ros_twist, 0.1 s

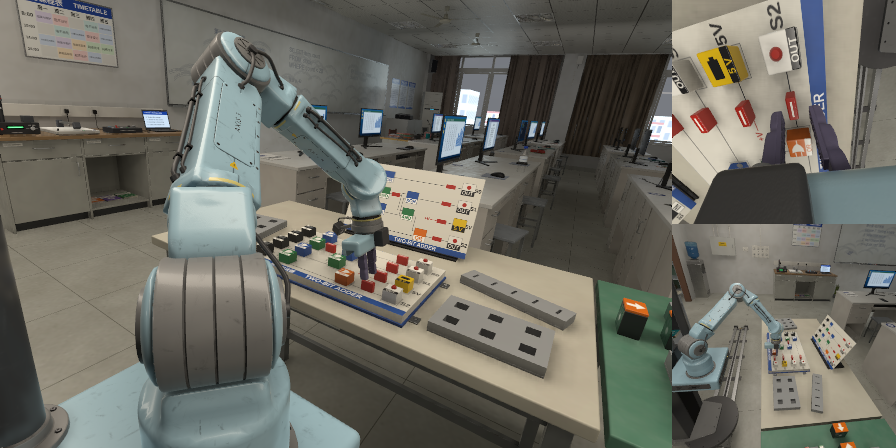R 533 77 76, 2 -20 -98, -100 -1 -2, 26. Base. Camera -128 -248 415, 80 52 -31, 56 -83 7

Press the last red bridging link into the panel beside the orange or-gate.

twist: {linear: {x: 0.001, y: -0.005, z: 0.166}, angular: {x: 0.06, y: 0.06, z: 0.00}}
gripper: {position: 0.060}
cmd_vel: {linear: {x: 0.000, y: 0.000}, angular: {z: 0.00}}
